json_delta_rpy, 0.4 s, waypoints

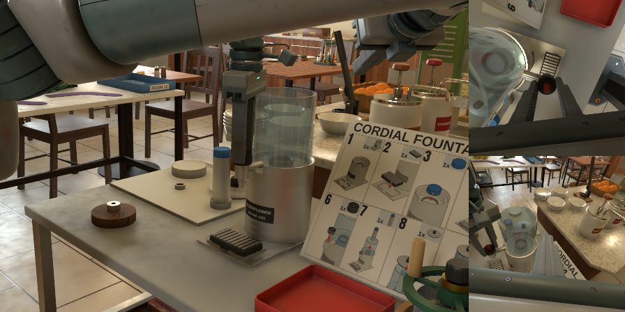R 683 -279 1184, 50 71 -50, 82 -57 0, 0. L 565 -106 1002, -1 0 -100, -91 -42 1, 37. Base. Camera -161 -775 1290, 69 66 -28, 70 -72 3

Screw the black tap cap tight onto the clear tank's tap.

{"right": {"position": {"x": 0.0, "y": -0.1, "z": -0.1}}, "left": {"position": {"x": 0.2, "y": -0.4, "z": -0.1}, "rotation": {"roll": 0.0, "pitch": -0.4, "yaw": 34.8}, "grip": 0.38}, "base": {"forward": 0.0, "left": 0.1, "turn_left": 0.0}}
